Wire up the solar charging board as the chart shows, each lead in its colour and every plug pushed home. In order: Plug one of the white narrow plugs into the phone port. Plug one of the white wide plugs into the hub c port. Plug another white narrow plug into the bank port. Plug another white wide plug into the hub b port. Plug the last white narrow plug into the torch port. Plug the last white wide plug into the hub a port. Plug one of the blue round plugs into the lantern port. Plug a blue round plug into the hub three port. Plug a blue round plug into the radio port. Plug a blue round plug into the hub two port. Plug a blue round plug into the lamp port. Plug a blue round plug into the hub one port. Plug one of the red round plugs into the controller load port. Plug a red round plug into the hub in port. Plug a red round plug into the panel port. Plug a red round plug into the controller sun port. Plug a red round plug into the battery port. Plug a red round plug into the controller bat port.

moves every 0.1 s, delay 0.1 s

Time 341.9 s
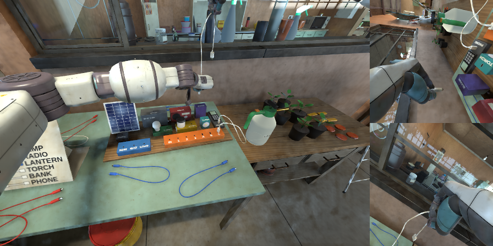C542 R529505427494596529481470594000t524549634i528565636m509556579e601503301 L520589423488562578403511476000t521454654i524430656m509446593e398547328

Lt501492497i502509497m500500497
Lt501488496i502512496m500501496
hold
Lm500500496
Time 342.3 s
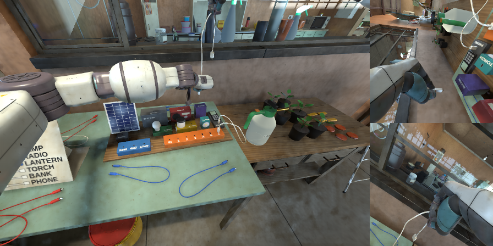C542 R529505427494596529481470594000t524549634i528565636m509556579e601503301 L520589423488562578403511476000t521453653i525433655m509446591e398547328

Lm500500497
L498500499t501496498i501504498m500500499
L496500497t500505500i499493500m500500504
Lt500510500i498485501m500499506
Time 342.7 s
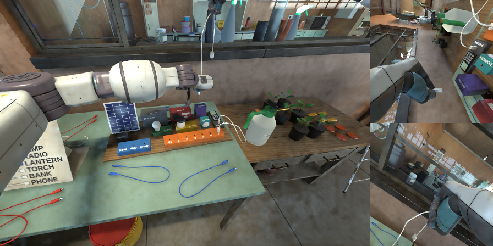C542 R529505427494596529481470594000t524549634i528565636m509556579e601503301 L520589423488562578403511476000t521453653i525433655m509447587e397547328

Lt500511500i498488499
Lt500507500i499493499
Li500499499
hold
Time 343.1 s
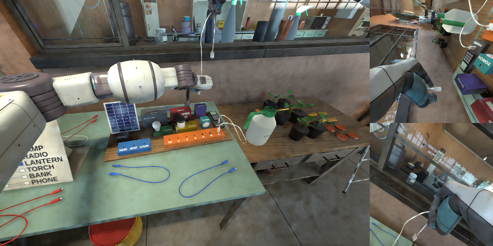C542 R529505427494596529481470594000t524549634i528565636m509556579e601503301 L519589422488562578403511476010t521463653i523420655m509446593e397547328

hold
L500500500
hold
hold
